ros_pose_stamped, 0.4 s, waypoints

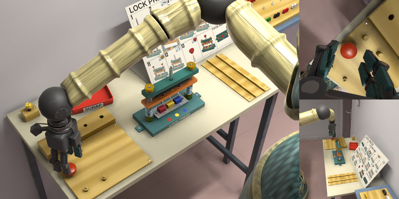R 672 217 75, 0 0 -100, 51 -86 0, 56. Base. Camera -97 509 1117, 56 -43 -71, -61 -79 0
pose: {position: {x: 0.6719, y: 0.2171, z: 0.0753}, orientation: {x: 0.964, y: 0.265, z: -0.001, w: 0.000}}
gripper: {position: 0.0559}
base: {forward: 0.0000, left: 0.0000, turn_left: 0.000}

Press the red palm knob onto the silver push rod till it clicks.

pose: {position: {x: 0.6711, y: 0.2181, z: 0.0385}, orientation: {x: 0.964, y: 0.265, z: -0.001, w: 0.000}}
